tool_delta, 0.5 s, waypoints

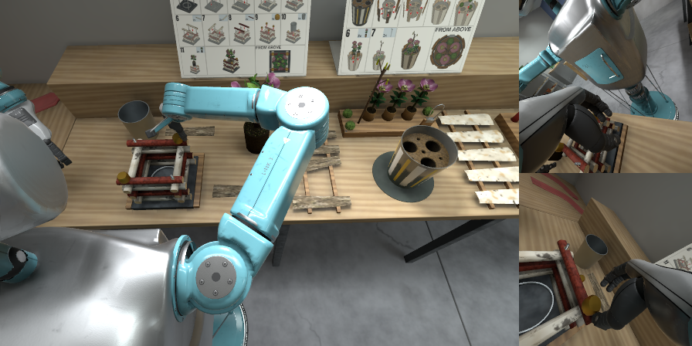R -246 621 517, 0 100 0, -53 0 85, 49, tips 9 16 123, 24 80 126, 6 80 125. L -509 553 380, -1 100 0, -75 0 66, 36, tips 15 -22 124, 24 -72 126, 6 -72 125. Base. Camera 787, 0 86 51, 100 1 0

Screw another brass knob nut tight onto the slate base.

R509484501500500500491t506499501i500489500m500490500 L501500500t500501501i500500499m500500500 B500500500
